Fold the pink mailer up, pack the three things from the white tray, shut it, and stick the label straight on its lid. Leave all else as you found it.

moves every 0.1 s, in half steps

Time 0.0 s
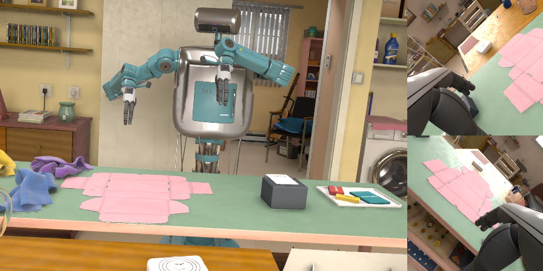C510 R426568696500600500508500400096t515488623i521606624m504606625e393546780 L518535650500600500492500600096t515512623i521394624m504394625e582508701

hold
Lt507496501i500497499m500499500
Lt537473501i501491496m500491499
Lt558443487i503475486m500478495
Lt550418467i505470479m500461483
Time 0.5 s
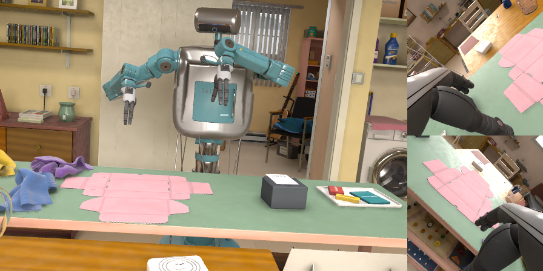C510 R427568696500600500508500400096t515488623i521606624m504606625e393546780 L518535650500600500492500600090t552489624i522385620m504384624e582508701

Lt511412453i505470475m500464479
Lt486437463i503484485
Lt480467480i501495495m500491491
Lt487489495i501498498m500500499
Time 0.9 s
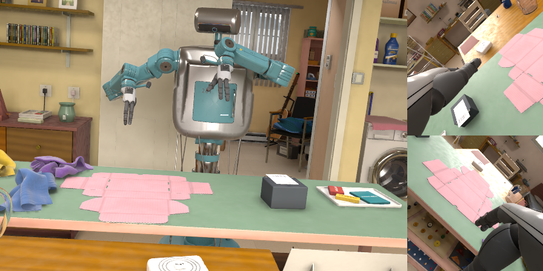C510 R427568696500600500508500400096t515488623i521606624m504606625e393546780 L518535650500600500492500600033t564401577i526360601m504348604e582508701

Lt493502506i501507507m500530520
Lt491510513i502518514m501585516
Lt484517516i502525517m501606475
Lt478518511i502516511m501578444
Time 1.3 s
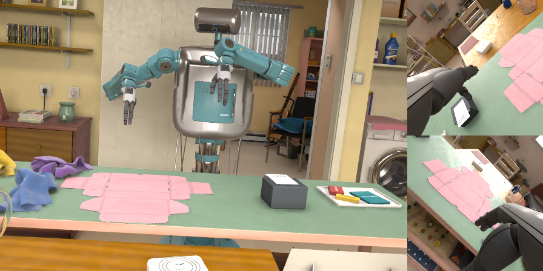C510 R427568696500600500508500400096t515488623i521606624m504606625e393546780 L518535650500600500492500600000t551408589i528377615m505431619e582508701

Lt482513506i501511506
Lt491508503i500508503
Lt496503501i500504502m500500493
Lt499502501i500503501m500499495
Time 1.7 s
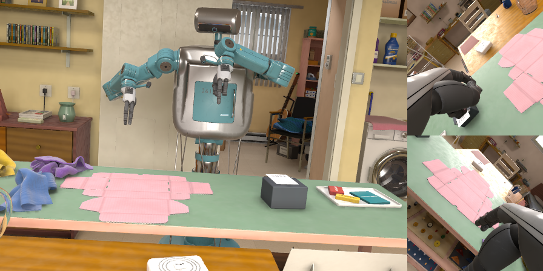C510 R427568696500600500508500400096t515488623i521606624m504606625e393546780 L518535650500600500492500600000t533421595i529389621m505461568e582508701

Rt507504501i500503499m500501500 Lt500501499m500499496
Rt537527501i501509496m500509499 Lm500499497
Rt558557487i503525486m500522495
Rt551582467i505530479m500539482
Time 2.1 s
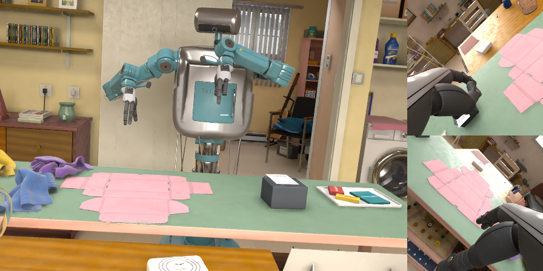C510 R427568696500600500508500400089t551511624i522615620m504616624e393546780 L518535650500600500492500600000t533422594i529390622m505460564e582508701

Rt511588453i504528478m500535479
Rt486563463i503516484m500522484
Rt480533480i501505495
Rt487511495i501502498m501499501 Lt499500500
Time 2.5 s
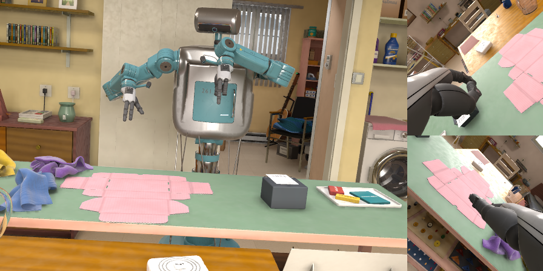C510 R427568696500600500508500400032t564598577i526640601m504651604e393546780 L518535650500600500492500600000t533422594i529390622m505460564e582508701

Rt492498506i501493506m501468519
Rt491489513i502482514m501414513
Rt484483515i502475517m501395471
Rt479482511i502482511m501425444
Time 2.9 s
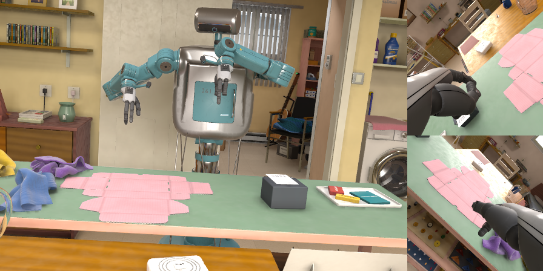C510 R427568696500600500508500400000t551591589i528624615m505567617e393546780 L518535650500600500492500600000t532422594i529390622m505460564e582508701

Rt483488506i501489505
Rt490493502i500493503
Rt497497501m500500493
Rt499498501m500501495
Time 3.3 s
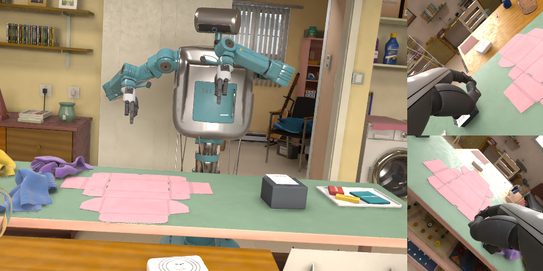C510 R427568696500600500508500400000t533579594i529611621m506539568e393546780 L518535650500600500492500600000t532422594i529390622m505460564e582508701

R497502490500490500500t500499500 L510512512500508500500
R491506478500476500500t500499500 L523530528500520500500
R488508468500464500500 L536546541500532500500
R489508464500462500500 L541554546500536500500
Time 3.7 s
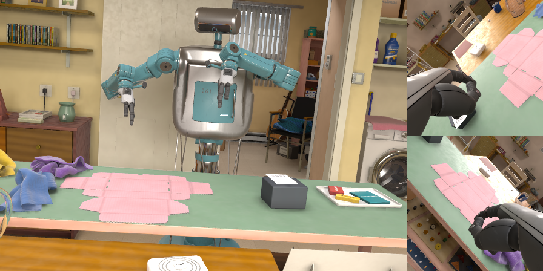C510 R425569692500600500523500403000t533578594i529610621m506540564e391543778 L522541655500600500505500600000t532422594i529390622m505460564e590513703

R488510462500462500500t499500500 L542556548500538500500
R488510462500462500500 L542556548502540499500
R490510459498460501500 L541556546502540499500
R492508459498460501500 L541556544502538501500
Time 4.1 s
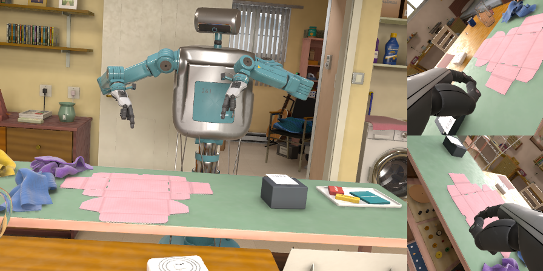C510 R423571684500600501549501413000t532578594i529610621m506540564e387537770 L531552665500600499532500595000t532422594i529390622m505460564e607522710

R493508456500462500500 L538556543502538501500
R493508456500462500500 L538556543500538500500e565520547
R493510456499462498500 L537558541500538500500
R495510456498462499500 L537558539502538499500
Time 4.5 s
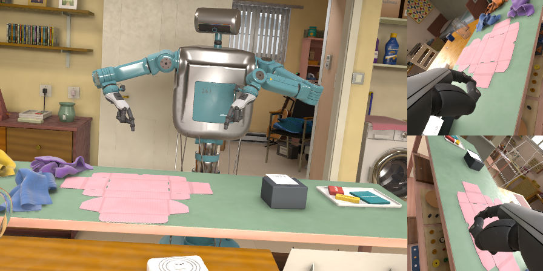C510 R421573675500600501571500430000t532578594i529610621m506540564e384530758 L539564674500600499557501582000t532422594i529390622m505460564e620527720

R494510454498462501500 L534554538502538499500
R498510452500462500500 L529550535500534500500
R502506464500470500500 L520536523501524502500
R503502482 L509516510
